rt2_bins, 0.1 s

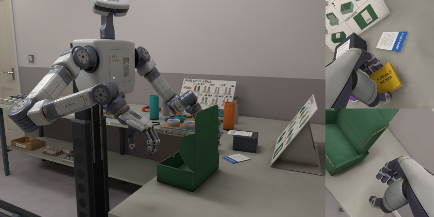R 529 -353 963, 5 2 -100, 90 43 5, 40, tips 15 19 124, 21 75 125, 4 74 125, -13 75 122, -27 76 110. L 539 149 858, 0 0 -100, -94 -34 0, 53, tips 15 -11 124, 21 -78 126, 4 -78 125, -12 -78 122, -28 -74 109. Base. Camera 1060 -1052 1280, -53 82 -20, 84 55 0

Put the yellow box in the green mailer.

0 128 128 128 128 128 128 148 128 128 128 128 128 128 128 128 128 128 128 128 128 128 128 128 128 129 128 128 128 154 128 128 128 128 128 128 128 128 128 128 128 128 128 128 128 128 128 128
